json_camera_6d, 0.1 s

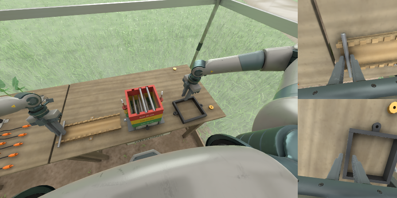R 268 -16 740, 1 57 82, 30 79 -54, 28. L -548 213 620, 9 81 59, 97 -21 14, 19. Base. Camera 657, 0 -57 -82
{"right": {"position": [0.268, -0.016, 0.740], "rotation": [0.955, -0.247, 0.164, 0.296, 0.786, -0.543], "gripper": 0.028}, "left": {"position": [-0.548, 0.213, 0.620], "rotation": [-0.236, -0.555, 0.798, 0.968, -0.207, 0.142], "gripper": 0.019}, "base": [0.000, 0.000, 0.000]}

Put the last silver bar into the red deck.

{"right": {"position": [0.268, -0.016, 0.740], "rotation": [0.955, -0.246, 0.165, 0.296, 0.786, -0.543], "gripper": 0.028}, "left": {"position": [-0.546, 0.213, 0.620], "rotation": [-0.236, -0.554, 0.798, 0.968, -0.208, 0.141], "gripper": 0.019}, "base": [0.000, 0.000, 0.000]}
